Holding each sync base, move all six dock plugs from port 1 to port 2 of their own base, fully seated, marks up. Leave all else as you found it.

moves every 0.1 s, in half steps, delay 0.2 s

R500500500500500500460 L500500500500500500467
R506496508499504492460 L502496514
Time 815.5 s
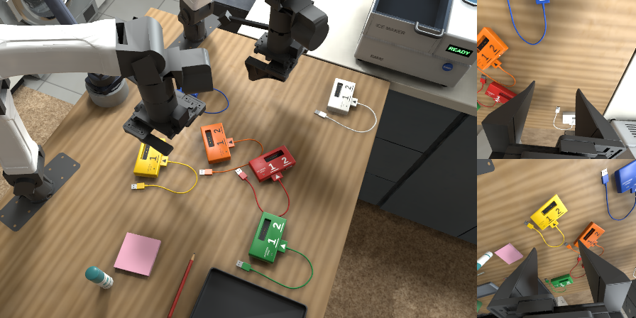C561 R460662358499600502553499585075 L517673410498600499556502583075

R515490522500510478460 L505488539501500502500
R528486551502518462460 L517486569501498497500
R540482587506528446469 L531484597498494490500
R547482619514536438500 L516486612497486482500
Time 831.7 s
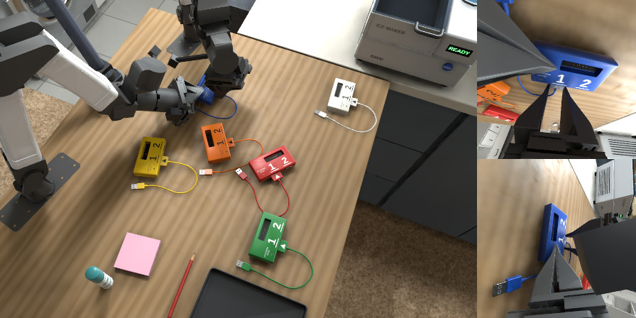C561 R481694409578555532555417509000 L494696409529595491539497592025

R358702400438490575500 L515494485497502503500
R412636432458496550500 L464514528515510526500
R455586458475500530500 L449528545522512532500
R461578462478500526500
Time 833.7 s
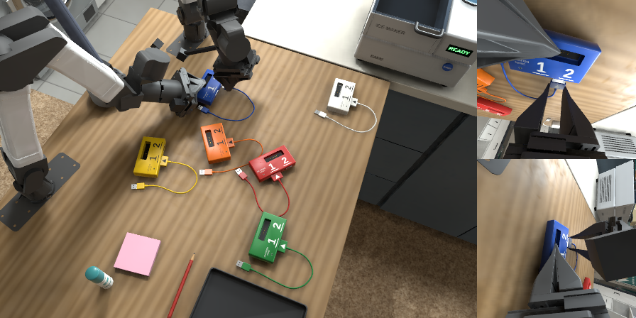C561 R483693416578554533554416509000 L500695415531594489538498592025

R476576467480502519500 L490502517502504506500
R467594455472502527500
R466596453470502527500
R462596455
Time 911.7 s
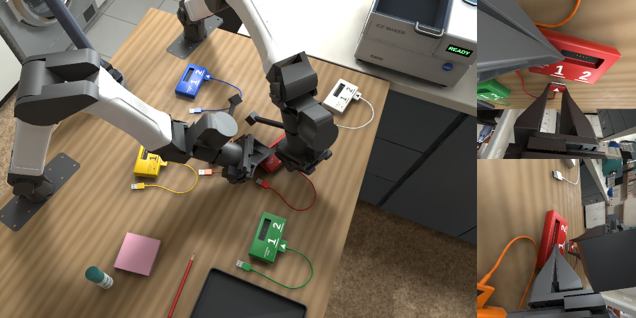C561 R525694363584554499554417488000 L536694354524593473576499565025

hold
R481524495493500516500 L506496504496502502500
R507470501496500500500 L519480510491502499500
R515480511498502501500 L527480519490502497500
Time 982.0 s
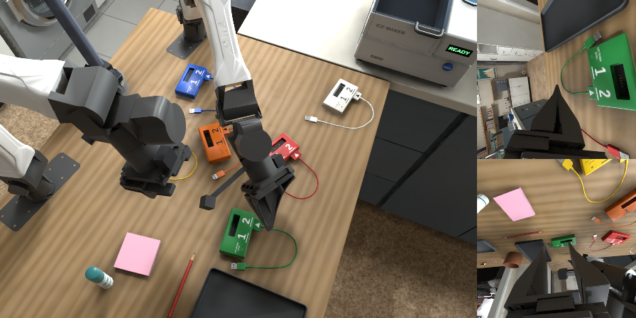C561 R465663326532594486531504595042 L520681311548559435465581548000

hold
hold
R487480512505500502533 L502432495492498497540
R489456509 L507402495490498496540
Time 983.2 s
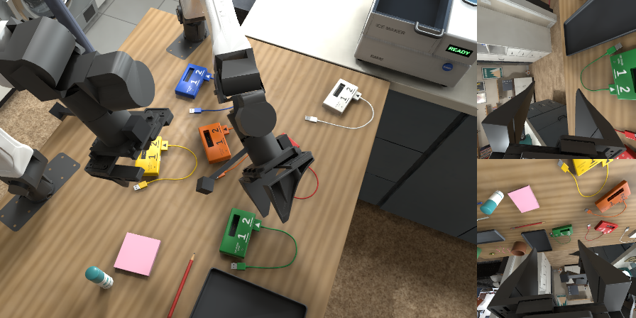C561 R457644327535593486531503595075 L521659310549556433466583544075

L497466514
hold
R482502499500504504460 L499452507495498498467
R494490492508512493460 L499432503490498497500
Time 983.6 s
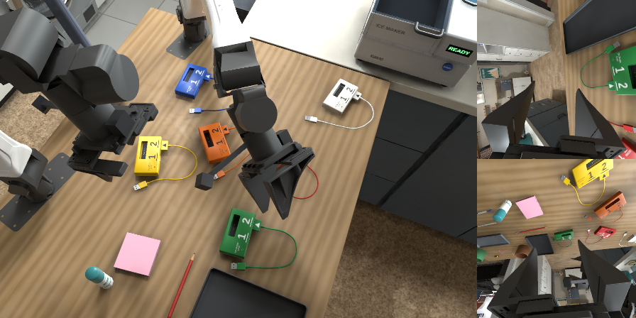C561 R452644328532594486531503595075 L521659311548559435465581547075

R509480479518522482460 L500410500485498495500
R530480462531536476462 L499390503
R557482449542550472500 L499376507
R595492448548556470500 L497370514
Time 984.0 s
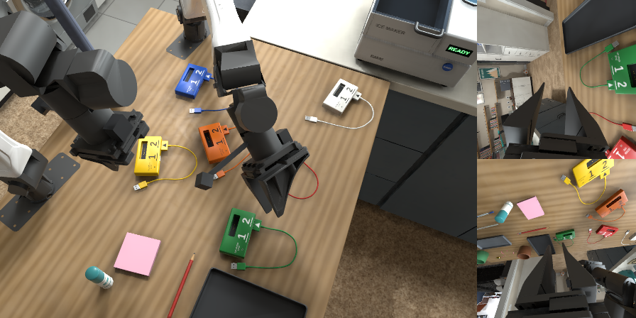C561 R452643326532594487536501593010 L521658311548559435465581547042

R634506452552556470500 L493370520
R657526462555554471500 L492376529
R666542473553554472500 L489384537
R662560494552550474500 L488392544
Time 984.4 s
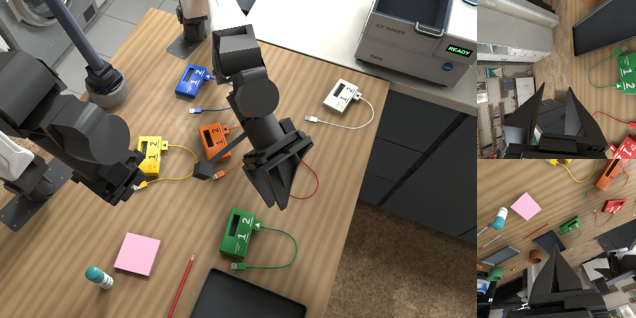C561 R460644317537593495559480578000 L521647311549556433466583544042

R654576513550548480500 L484400550
R644594519548546480500 L481418555503498501500
R630616522546546486500 L478434563504498500500
R615632527545542488500 L478436563500498500500
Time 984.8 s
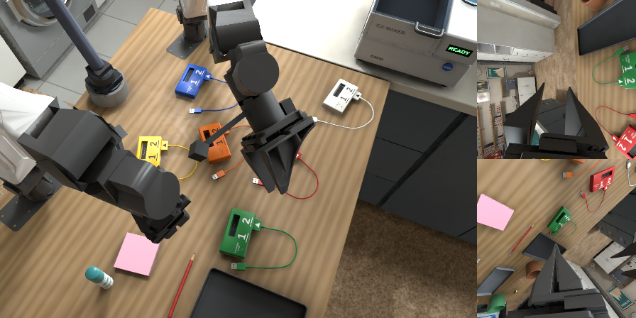C561 R479653315545589506572460558000 L520638314549556433466583544042

R605634529540540486500 L478434563495496498500
R590628526534536484500 L478446563
R575616525530532483500 L480464558
R563588522524526484500 L484482545
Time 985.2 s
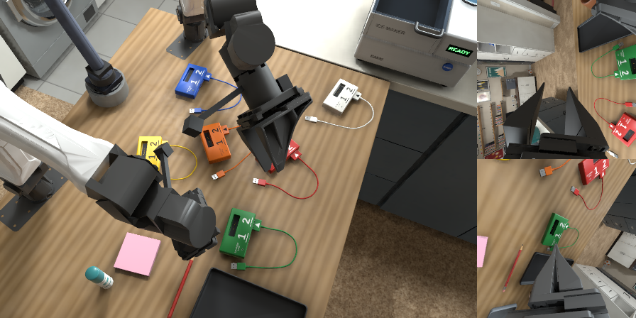C561 R491673318547587513580451535000 L518631321549556433466583545042

R551562518519520484500 L489492531
R541534511
R532516509
L497470503
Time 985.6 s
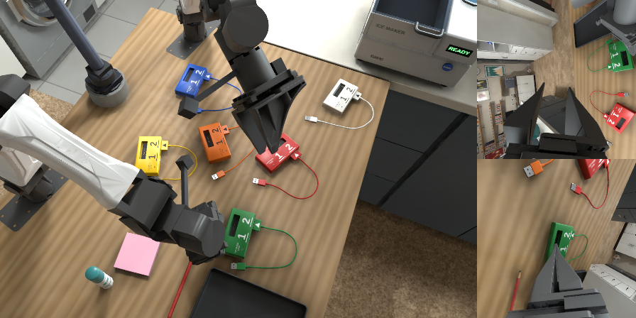C561 R497687320552584516582446520000 L516632328549558435465581546042

hold
hold
hold
hold
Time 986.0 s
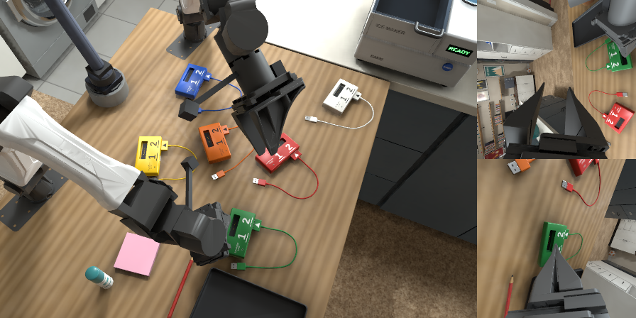C561 R500686319556581515579442518000 L516633328549558435465581547042

hold
R521526483496502495500
R536538457488504492500
R526566457488504498500
R505588470492502506500
R487588479495502513500
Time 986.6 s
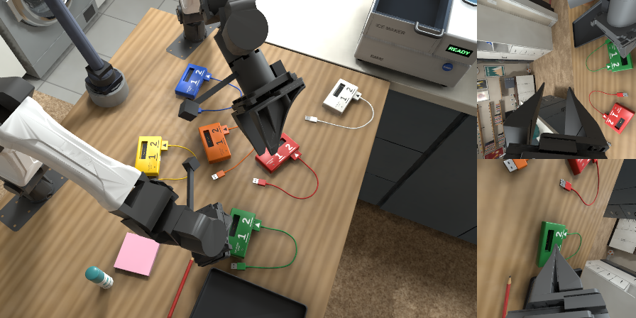C561 R501687318558580514578441518000 L516633328549558435465582546042

R477578486495502515500
R486562493496504517500
R502554495496506517500
R516554491
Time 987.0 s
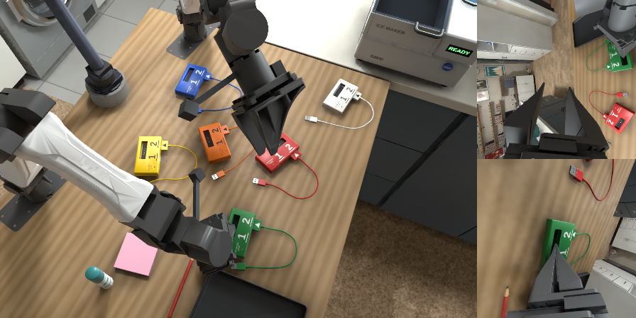C561 R502694316556582513580442518000 L516633328549558435465582546042

R533554485
R547556478
R551558477496506517500
R547560478
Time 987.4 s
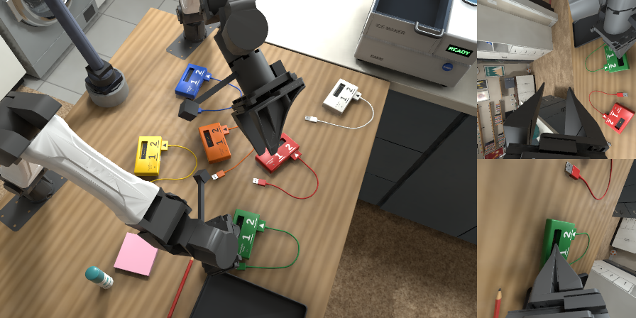C561 R506695316556582513580443518000 L516633328549558435465582546042

R541562479
R529564482498508520500
R517564484
R506556489498508520500
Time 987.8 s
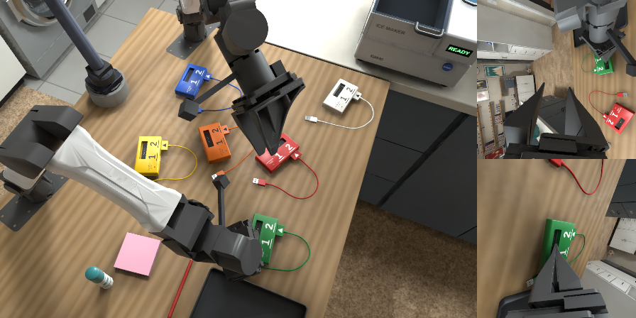C561 R516695313557581513579442519000 L516633328549558435465582546042

R500542494498506516500
R496502495497506508500
R498458496496504500500
R496430495495504498500
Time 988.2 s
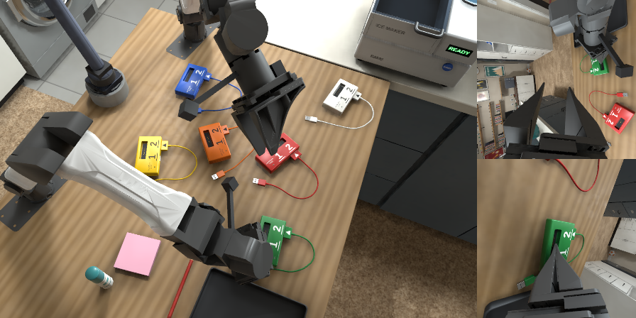C561 R519694312556581514579442518000 L516633328549558435465582546042

R494410496494504496500
R496406495
hold
hold
R504454494
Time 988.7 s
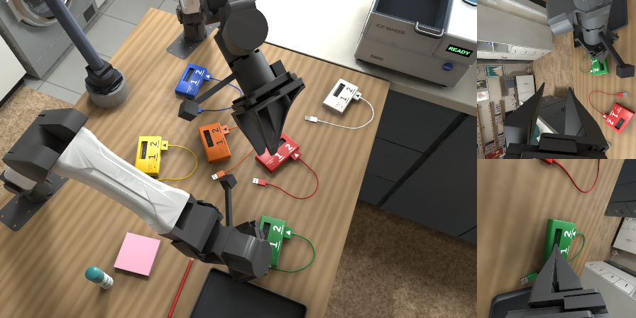C561 R518691312555582514580443518000 L516633328549558435465582546042

hold
hold
hold
hold
